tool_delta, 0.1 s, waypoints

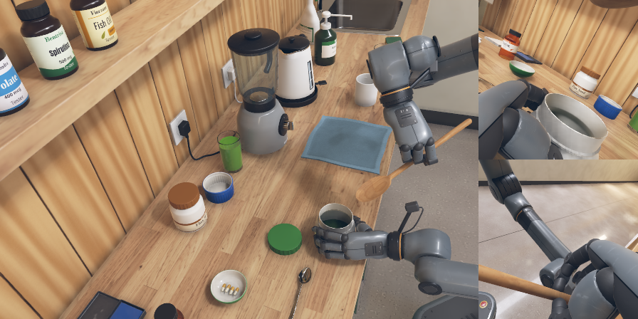R 328 584 629, 26 97 4, 2 4 -100, 0, tips 17 34 107, 25 54 109, 6 45 63, -14 42 56. L 149 772 610, -47 39 79, 88 14 45, 96, tips 16 18 120, 28 -98 125, 6 -96 125, -17 -96 121. Camera 1721, -7 65 76, 99 11 0

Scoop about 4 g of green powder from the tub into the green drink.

R500500500500500500501t506515493i499485489m500500500r500500500 L501500499500499500456t501467506i499519502m500523497r500502500
